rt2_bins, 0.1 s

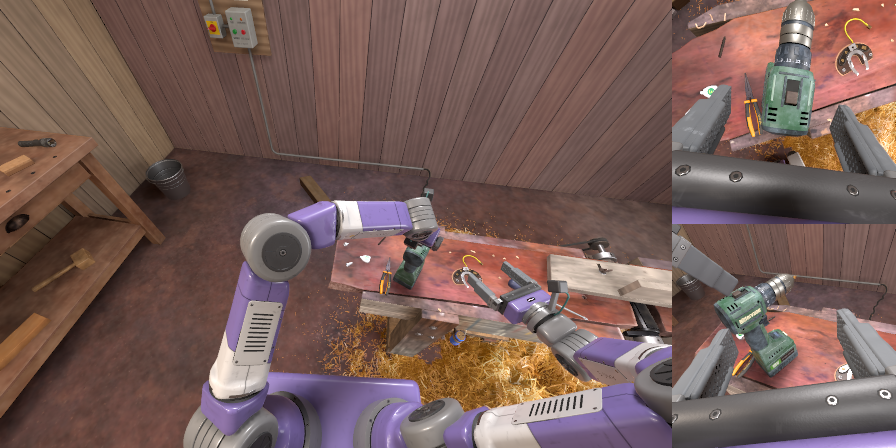R 377 -375 1072, 89 35 -30, 37 -93 2, 94. L 491 -212 1063, 41 -28 -87, -54 -84 2, 94. Camera 45 3 1675, 62 3 -78, 5 -100 0

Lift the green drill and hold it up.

0 128 128 128 128 130 127 0 127 126 127 130 129 128 0
